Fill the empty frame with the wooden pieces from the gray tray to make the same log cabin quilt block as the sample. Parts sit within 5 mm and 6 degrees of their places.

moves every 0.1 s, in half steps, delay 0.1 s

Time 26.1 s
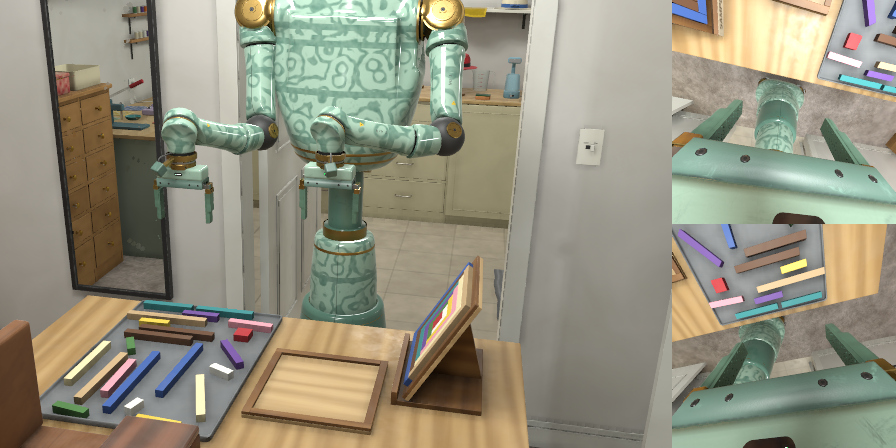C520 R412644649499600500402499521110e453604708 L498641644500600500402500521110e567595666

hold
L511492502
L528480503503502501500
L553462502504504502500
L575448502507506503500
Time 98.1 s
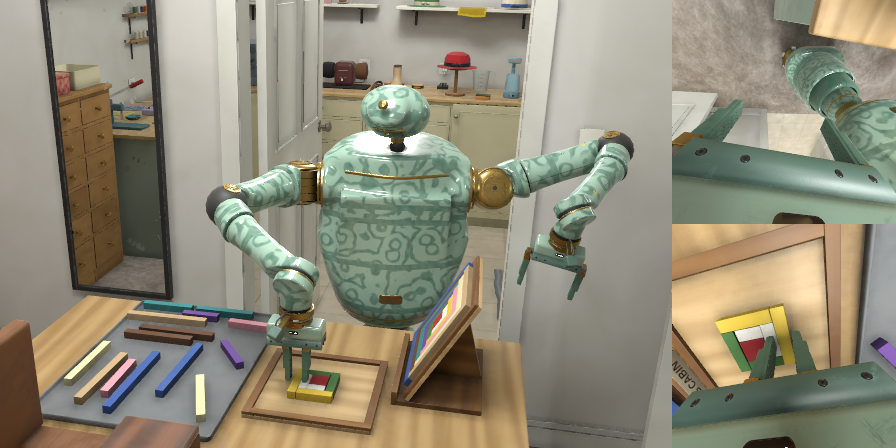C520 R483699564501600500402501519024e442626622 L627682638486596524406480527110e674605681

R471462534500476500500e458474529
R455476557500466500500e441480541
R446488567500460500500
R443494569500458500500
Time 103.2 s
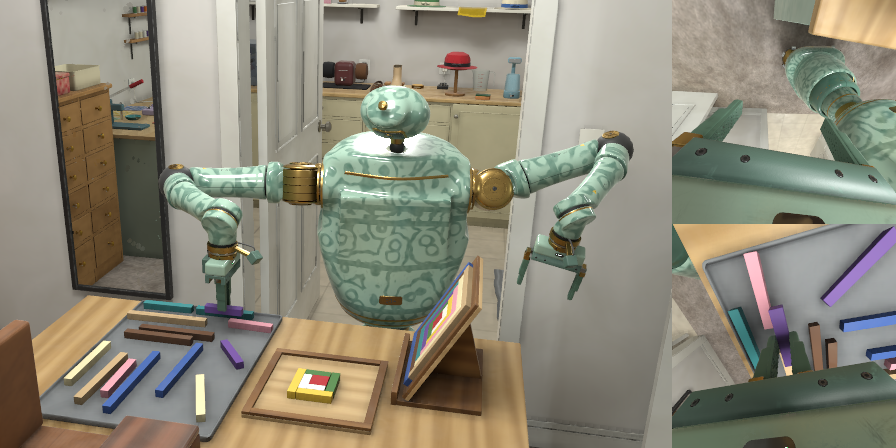C520 R442690621498600501481501402017e402631680 L627682638487596524406480527110e674605681

R588498427
R588500427
R587500425
R589498424
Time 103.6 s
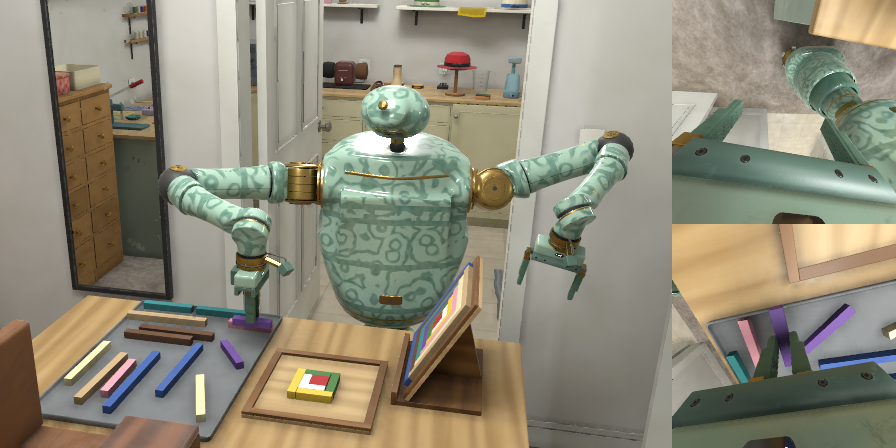C520 R461690605498600501481501402017e410626655 L627682638487596524406480527110e674605681

R587498425
R587500425497502499500
R587500425
R585500426
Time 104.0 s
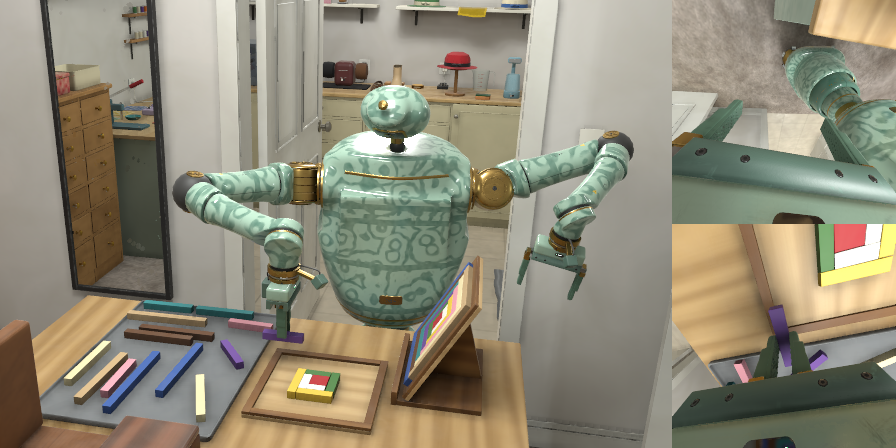C520 R479690590498600501480501402017e425624635 L627682638487596524406480527110e674605681

R582506427
R570516436
R548524455
R526522475
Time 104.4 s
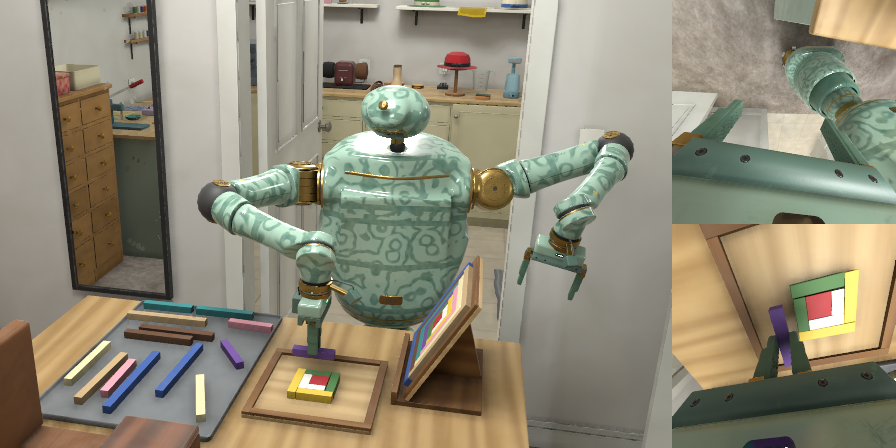C520 R494693577498600501480501402017e440626623 L627682638486596524406480527110e674605681

R509512490
hold
R497498499499500498500
hold
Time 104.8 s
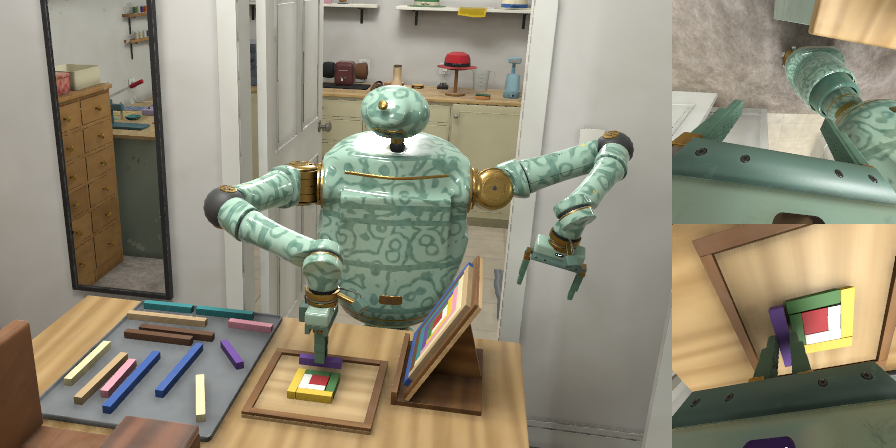C520 R495694576499600500481500402017e441627622 L627682638486596524406480527110e674605681

hold
R498508501
R498516501498500501500
R497520499
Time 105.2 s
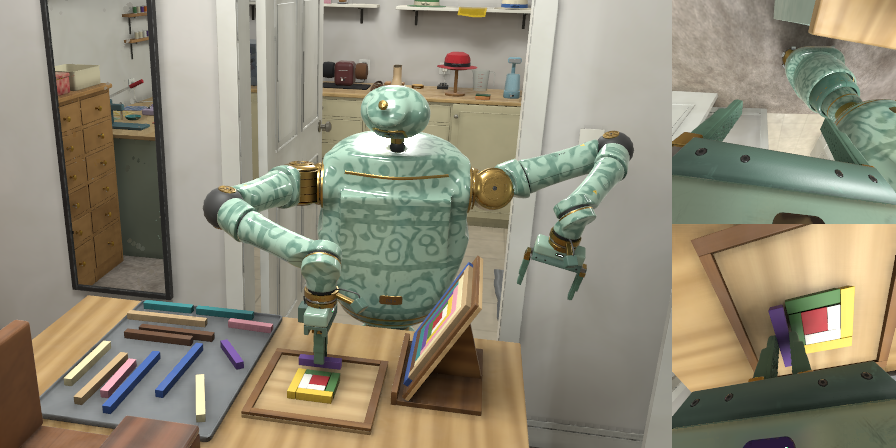C520 R495696576499600500480500402017e441628622 L627682638486596524406480527110e674605681

R498520501e502504499
R500514500
R501506497
R499502498
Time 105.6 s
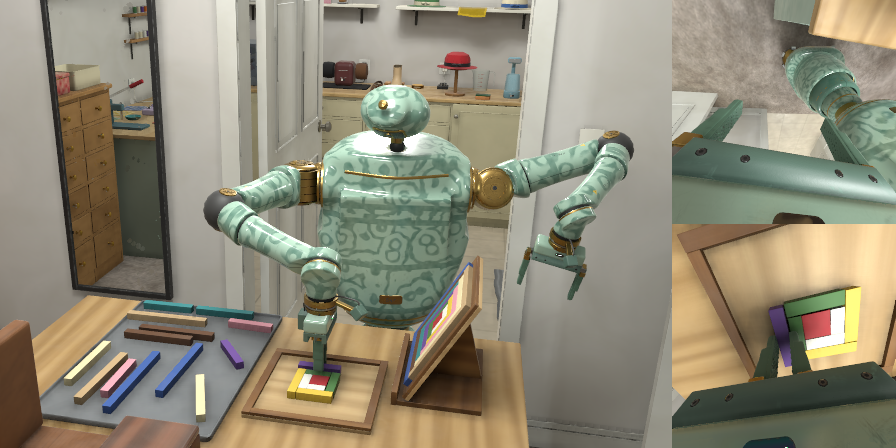C520 R495699576499600499481499402017e441629622 L627682638486596524406480527110e674605681

hold
hold
hold
R500500500500500500512
hold
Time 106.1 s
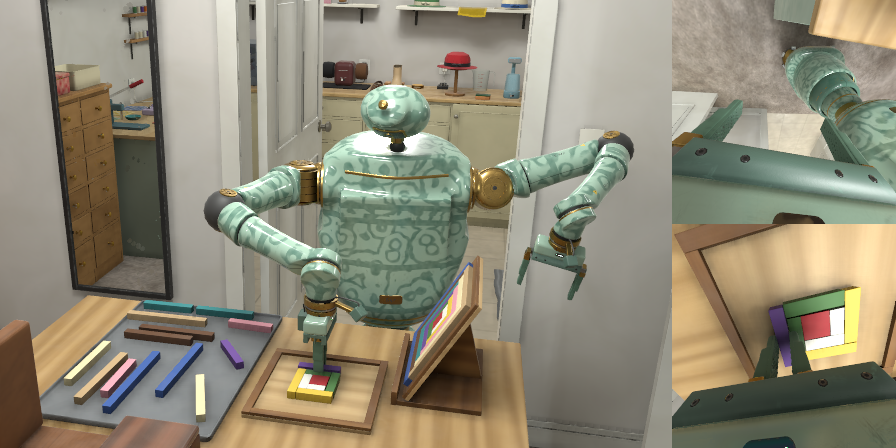C520 R495699575499600499481499402017e441629622 L627682638486596524406480527110e674605681

hold
hold
R497488503500502500500
R493472505500508500500
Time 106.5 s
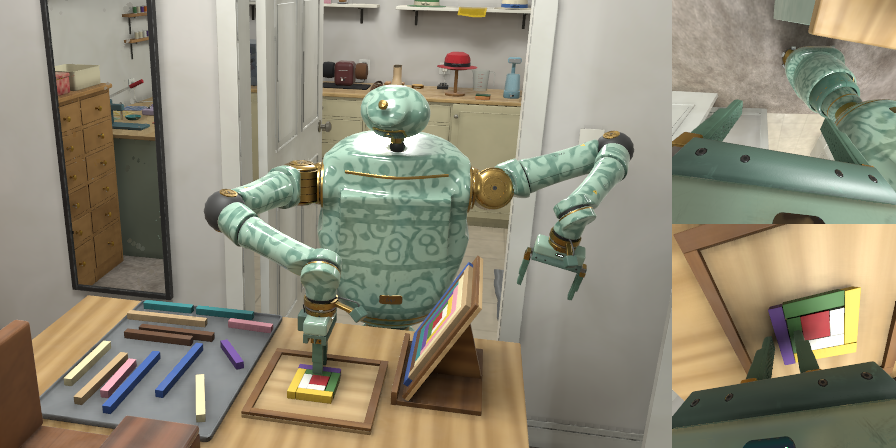C520 R494699575499600500480499402029e441629622 L627682638486596524406480527110e674605681

R478464510500516500500
R453470518500526500500
R434480524500534500500
R425488528500536500500
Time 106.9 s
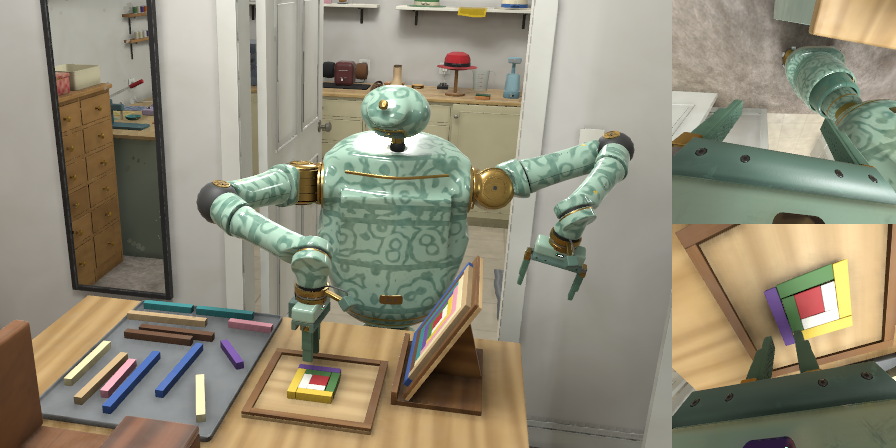C520 R486692579499600499463499407029e434624627 L627682638486596524406480527110e674605681

R425494528502536499500
R425498528502536499500
R425500528500536500500
R428500529501536502500
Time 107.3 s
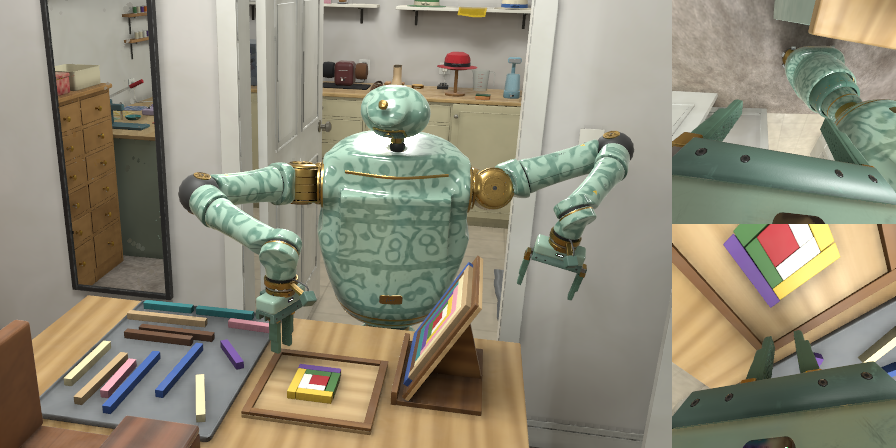C520 R470692584500600499441499420029e423624637 L627682638486596524406480527110e674605681

R428498529501536502500
R427500528502536499500
R425504528502536499500
R427508528500536500500
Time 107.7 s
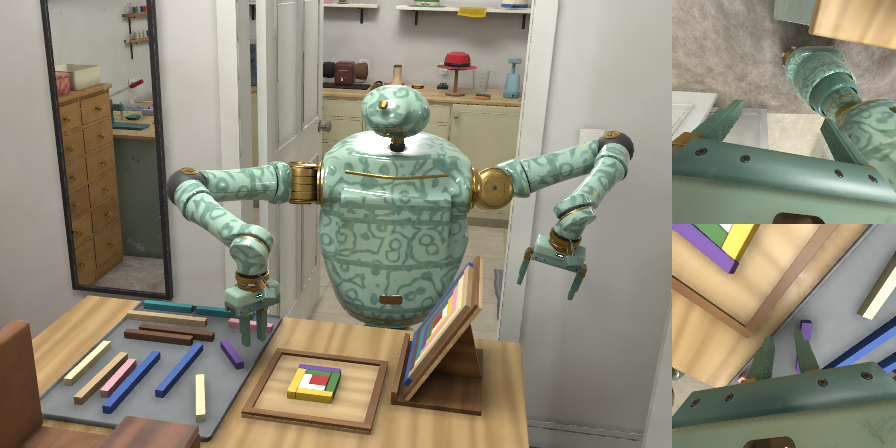C520 R455692590500600500422500438029e414624648 L627682638486596524406480527110e674605681

R441518524500532500500
R464534513501526502500
R484540507501518502500
R496532502
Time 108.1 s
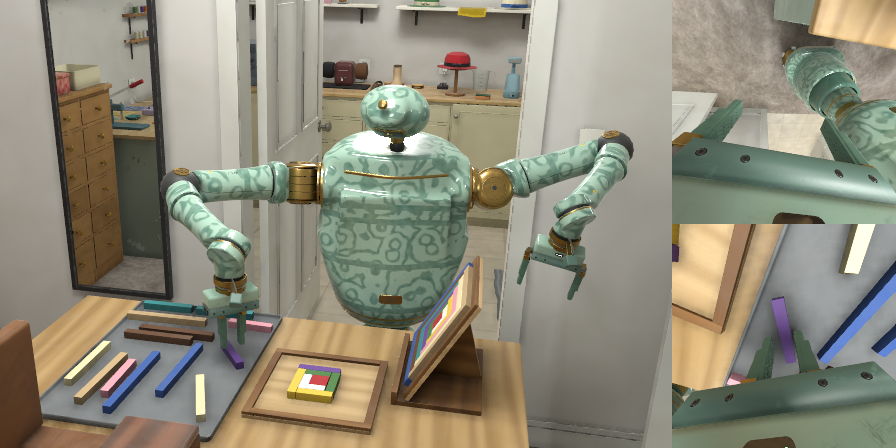C520 R446698594499600500411499454029e411627654 L627682638486596524406480527110e674605681

R498518501
R500508500
hold
hold
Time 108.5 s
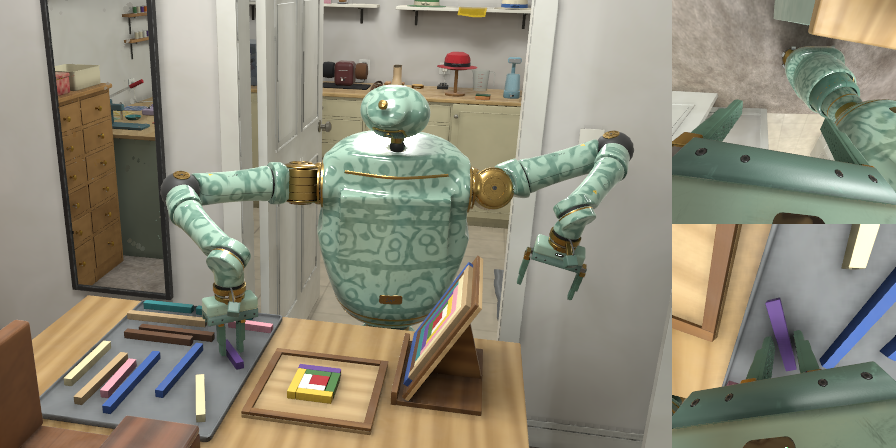C520 R446701594499600500411499455029e411628654 L627682638486596524406480527110e674605681

hold
R501498502500500500481
hold
hold
hold
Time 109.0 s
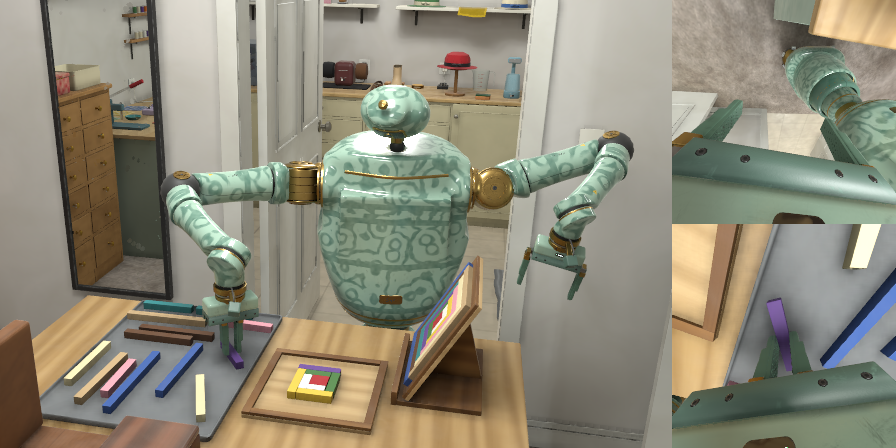C520 R446701594499600500411499455017e411628654 L627682638486596524406480527110e674605681

R500488500
R500468500500500500493
R514452492500506500500e506472493
R541446478500516500500
R569454463500524500500
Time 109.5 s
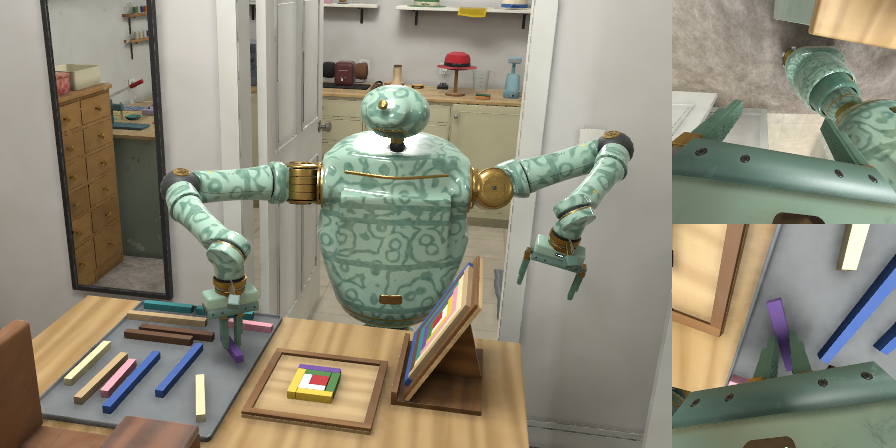C520 R448694592500600500409499458017e412623651 L627682638486596524406480527110e674605681

R586476456502528499500
R594492450500528500500
R598498449500530500500
R598498450499530498500
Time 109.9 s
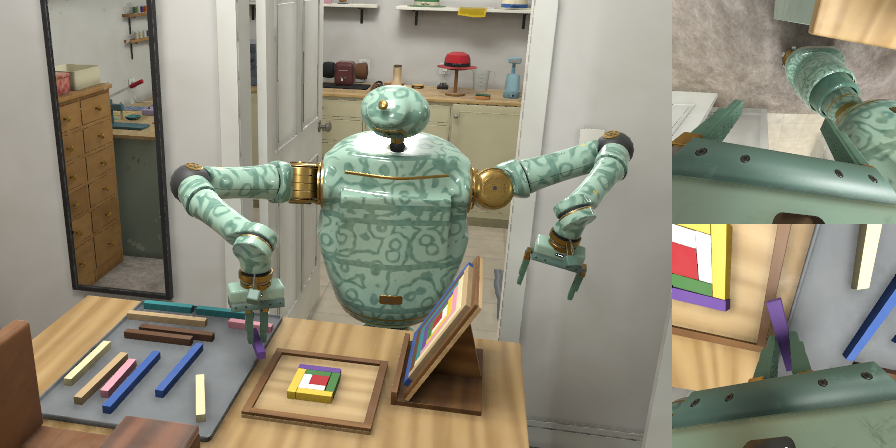C520 R466690583499600501403499477017e425619636 L627682638487596524406480527110e674605681

R598498450499530498500
R598500449497528499500
R596502449497528499500
R596504449499530498500
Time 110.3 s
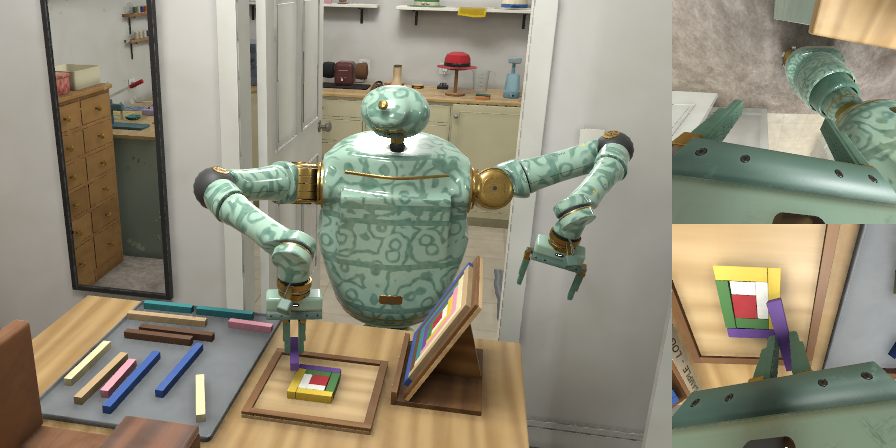C520 R486689572500600501400500498017e442618623 L627682638487596524406480527110e674605681

R592506451499528498500
R576516460497524499500
R553524472497518499500
R528522484498510501500e536510488
